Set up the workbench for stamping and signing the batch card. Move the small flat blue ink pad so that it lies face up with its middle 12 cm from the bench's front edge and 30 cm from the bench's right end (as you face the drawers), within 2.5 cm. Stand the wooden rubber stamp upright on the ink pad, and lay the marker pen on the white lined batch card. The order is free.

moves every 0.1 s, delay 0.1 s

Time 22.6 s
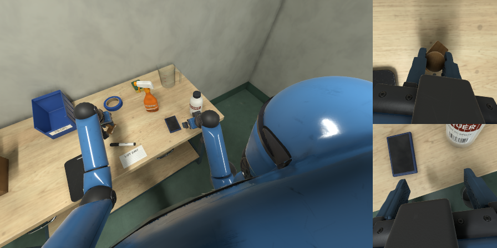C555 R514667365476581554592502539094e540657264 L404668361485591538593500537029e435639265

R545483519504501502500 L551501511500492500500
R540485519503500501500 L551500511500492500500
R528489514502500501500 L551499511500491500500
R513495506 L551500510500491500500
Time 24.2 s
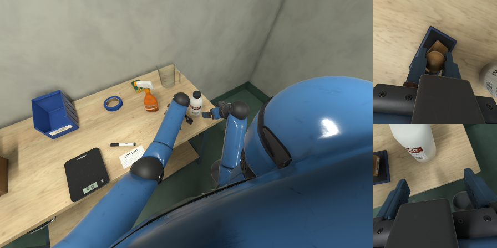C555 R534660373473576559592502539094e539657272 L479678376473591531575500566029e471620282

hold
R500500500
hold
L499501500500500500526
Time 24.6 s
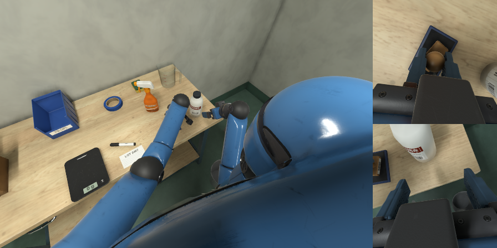C555 R534659373473576559592502539094e539657272 L479678376473591531575500566029e471619282

hold
hold
hold
hold
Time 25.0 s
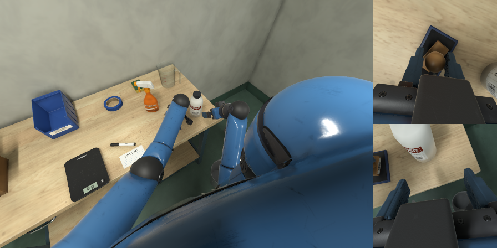C555 R534659373473576559592502539094e540657272 L479678376473591531575500566052e471620282

L500500500
L500490500
L500472500
L493465496499498499495
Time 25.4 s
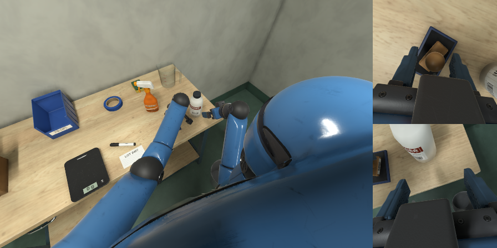C555 R534659373473576559592502539094e540657272 L479673376473591531575499566055e471620282

L481471489498495497500
L472483484497492494500
L468496481496489492500
L466504480495487490500
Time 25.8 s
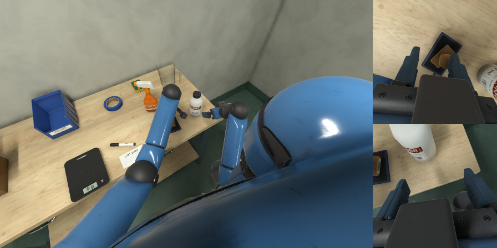C555 R534659373473576559592502539094e539657272 L469665370478594525567496574050e464625279

L467508480495486489500
L468510480495486489500
L468511480495486490500
L468511480495486490500
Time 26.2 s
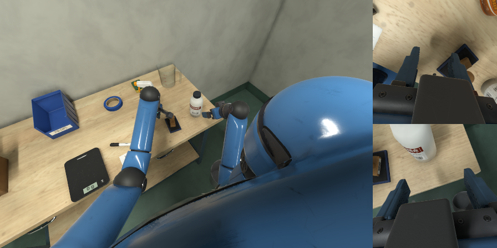C555 R534659373473576559592502539094e540657272 L454669361490598514549492587050e454631276

L469511480495487489500
L469511481495487489500
L469511481495486490500
L469510482496486490500
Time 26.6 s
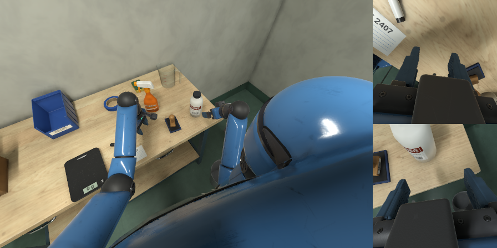C555 R534659373473576559592502539094e540657272 L440674353504600506528493596050e444634272

L469511481495487489500
L469510481495487489500
L469510482495486489500
L472510483496488491500
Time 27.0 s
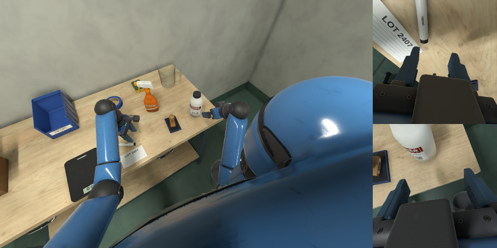C555 R534659373473576559592502539094e540657272 L427679345520598502507497600050e434637268

L476508486497490493500
L483505491498493495500
L493502496
L499500499
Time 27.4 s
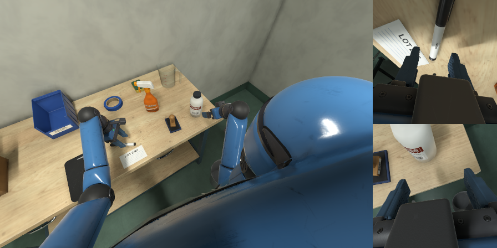C555 R535659373473576559592502539094e540657272 L419681341528596501496500600050e430637265

hold
hold
L494511500
L489522500500499500500
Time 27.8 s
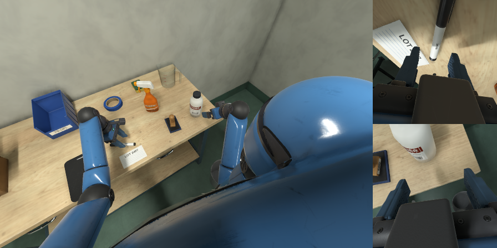C555 R534659373473576559592502539094e539657272 L418683341527596501496500600050e429637265

L492522500
L497516500500500500500
L500509500
hold
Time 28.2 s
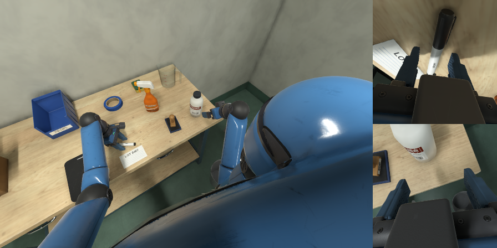C555 R535659373473576559592502539094e540657272 L416691341528596501496500600050e428637265

hold
L500500499500500500460
L500500499500500500460
L500500500500500500460
hold
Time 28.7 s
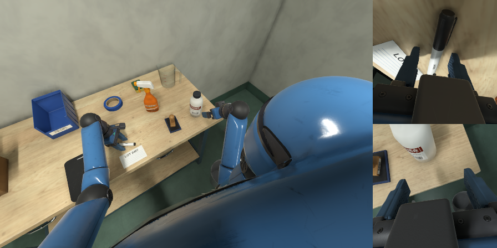C555 R534659373473576559592502539094e540657272 L416691340528596501496500600046e428637265

L500499500500500500461
hold
hold
hold
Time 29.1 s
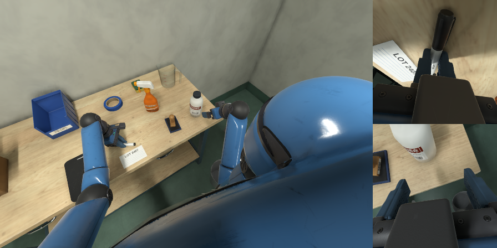C555 R534659373473576559592502539094e539657272 L416691341528596501496500600016e428637265

hold
hold
L500498500
L500491500
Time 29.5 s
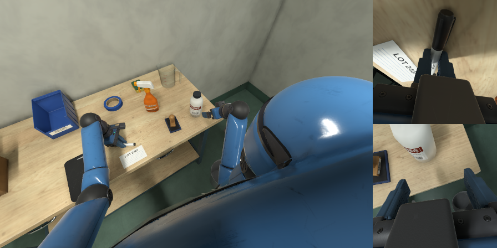C555 R534659373473576559592502539094e540657272 L416690341528596501496500600016e428637265

L500482500
L500476500
L501474499
L501483499
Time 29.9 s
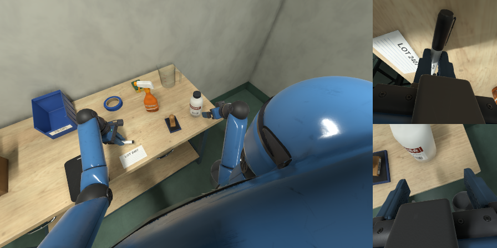C555 R534659373473576559592502539094e540657272 L416681340527596502495500600016e428637266

hold
hold
hold
L505500495500495500500
L511501489500490500500
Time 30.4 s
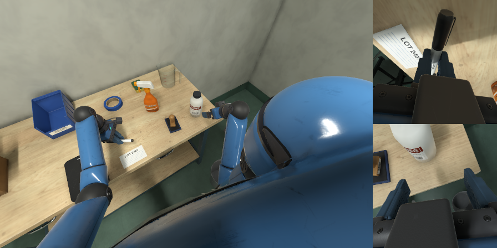C555 R534659373473576559592502539094e540657272 L416680340528596502494500600016e429637265

L516502485500487500500
L518502483500484500500
L518504482500482500500
L518506482500482500500
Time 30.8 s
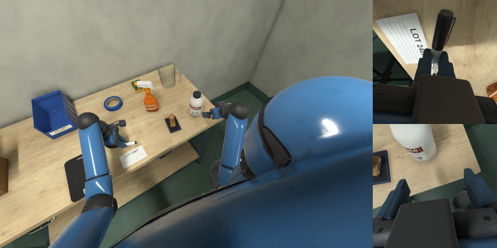C555 R534659373473576559592502539094e539657272 L423680334526596508473500596016e434645254

L517508483500483500500
L515509485500484499500
L511512489500488499500
L508514493499494500500
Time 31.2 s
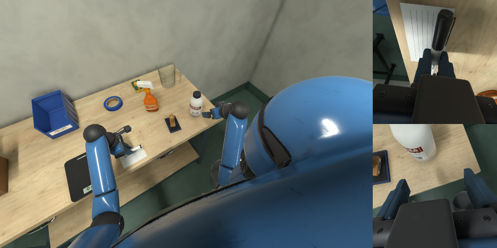C555 R534659373473576559592502539094e540657272 L430684327524596514449500586016e439651244

L504514497500498500500
L501512499500499500500
L499507499
L500502500
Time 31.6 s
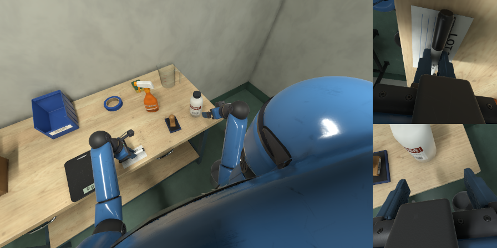C555 R534659373473576559592502539094e540657272 L432690325523596515446500584016e440652242

L500500500
hold
L500500500500500500522
hold
hold
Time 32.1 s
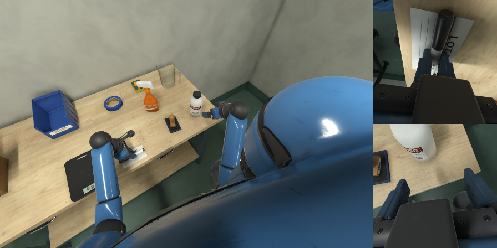C555 R534659373473576559592502539094e540657272 L432690325523596515446500584016e440652242

hold
hold
hold
L500497499500500500540
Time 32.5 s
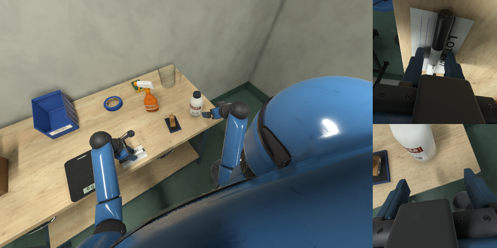C555 R534659373473576559592502539094e540657272 L432690325523596515446500584038e440652242

L499483498501500500540
L498468496502500500540
L496463491507500501528
L494466487512500502500
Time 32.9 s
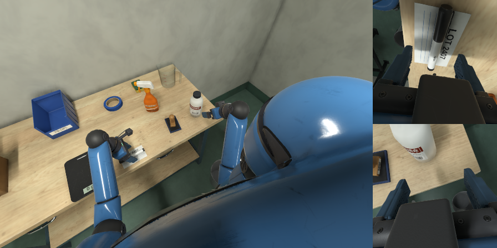C555 R534659373473576559592502539094e540657272 L431681324523596518446497584088e440652240

L493469483515500503500
L492470481517500503500
L493475483515500502500
L494481487511500502500
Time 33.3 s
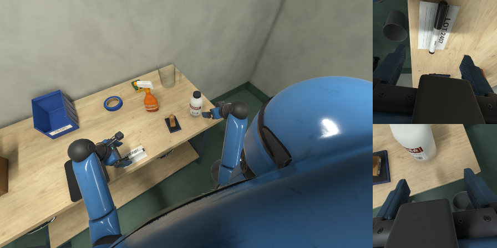C555 R534659373473576559592502539094e540657272 L428667317519590540446476581094e442656228

L496489493506501501500
hold
L500500500500500500500
hold
